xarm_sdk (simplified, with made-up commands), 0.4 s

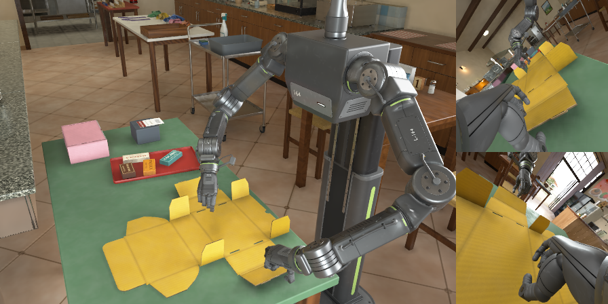R 445 -55 48, 3 7 -100, 51 85 8, 15, tips 14 20 91, 14 59 92, 5 37 62, -8 34 55, -18 33 50. L 416 268 39, 5 -25 -97, -20 95 -25, 36, tips 13 -6 95, 13 -74 96, 5 -37 62, -8 -34 56, -18 -33 50. Base. Camera 901 884 796, -43 -78 -46, -88 48 0
right.set_servo_cartesian([444.8, -55.4, 47.6, 175.6, -0.9, 149.1])
right.set_gripper_position(163)
right.move_thumb(14.4, 19.9, 91.0)
right.move_index(13.9, 59.4, 91.7)
right.move_middle(5.2, 36.6, 62.4)
right.move_ring(-8.2, 34.1, 55.4)
right.move_little(-17.8, 32.9, 50.1)
left.set_servo_cartesian([416.5, 268.3, 39.4, -165.5, -0.1, -167.9])
left.set_gripper_position(380)
left.move_thumb(12.8, -6.4, 94.6)
left.move_index(12.5, -73.6, 95.6)
left.move_middle(5.3, -36.5, 62.3)
left.move_ring(-8.3, -33.8, 55.6)
left.move_little(-17.9, -32.6, 50.0)
base.move(0.0, 0.0, 0.0)

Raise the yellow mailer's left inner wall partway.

right.set_servo_cartesian([463.5, 34.0, 4.2, 179.9, 0.1, 138.1])
right.set_gripper_position(164)
right.move_thumb(14.3, 20.4, 91.8)
right.move_index(13.9, 59.0, 91.8)
right.move_middle(5.2, 36.6, 62.7)
right.move_ring(-8.3, 34.0, 55.1)
right.move_little(-17.1, 33.0, 50.2)
left.set_servo_cartesian([415.7, 268.0, 39.6, -164.9, -0.1, -167.9])
left.set_gripper_position(399)
left.move_thumb(12.6, -5.4, 95.1)
left.move_index(12.6, -74.1, 95.9)
left.move_middle(5.3, -36.5, 62.6)
left.move_ring(-8.4, -33.5, 55.9)
left.move_little(-17.8, -32.8, 49.4)
